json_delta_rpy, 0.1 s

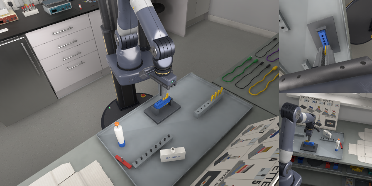R 471 -1 110, -1 0 -100, -97 -25 1, 7. Base. Camera 990 -292 669, -69 25 -68, 41 91 -8

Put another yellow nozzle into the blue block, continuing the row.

{"arm": {"position": {"x": 0.1, "y": 0.1, "z": -5.3}, "grip": 0.06}}
